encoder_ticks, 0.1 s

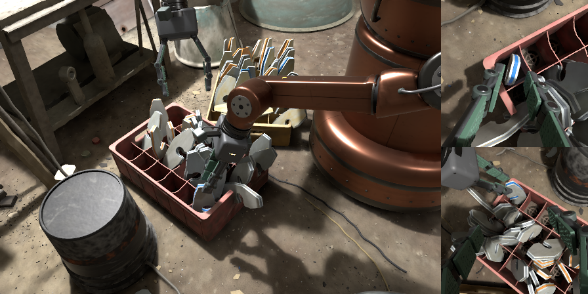R joints -27 54 25 131 76 -51 -36, 441 -467 393, 41 36 -84, 66 -75 0, 94. L joints 63 -17 -73 50 13 -57 39, 546 -345 211, 27 -31 -91, -76 -64 -1, 32. Torso joints 16. Camera 942 18 882, -55 -43 -72, -56 82 -7
1736,2658,2336,3543,2912,1464,1637,94,2766,1859,1217,2617,2191,1397,2493,32,16

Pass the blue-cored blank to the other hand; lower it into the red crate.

1736,2658,2337,3543,2911,1464,1637,94,2746,1921,1227,2807,2179,1270,2503,32,16
